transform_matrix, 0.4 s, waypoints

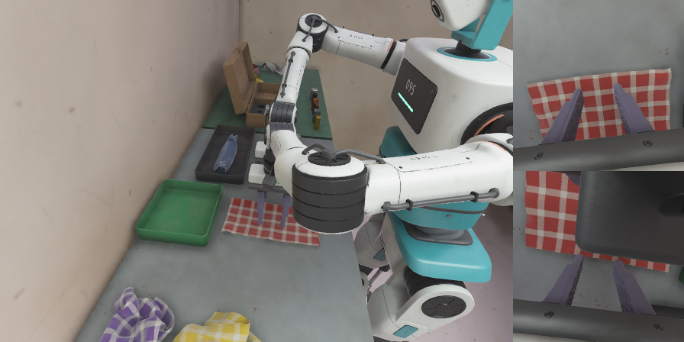R 405 -51 59, -1 0 -100, 100 -1 -1, 50. L 408 62 59, 0 0 -100, 100 -2 0, 50. Base. Camera 408 623 624, 7 -81 -58, -99 -12 4
right matrix: 0.010 1.000 -0.005 0.405 1.000 -0.010 0.000 -0.051 0.000 -0.005 -1.000 0.059; gripper: 0.050
left matrix: 0.016 1.000 0.002 0.408 1.000 -0.016 -0.001 0.062 -0.001 0.002 -1.000 0.059; gripper: 0.050
base: 0.000 0.000 0.000

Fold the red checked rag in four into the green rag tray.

right matrix: 0.049 0.999 -0.004 0.405 0.999 -0.049 -0.001 -0.043 -0.001 -0.004 -1.000 0.015
left matrix: 0.045 0.999 0.000 0.409 0.999 -0.045 -0.001 0.070 -0.001 0.000 -1.000 0.016
base: 0.000 0.000 0.001
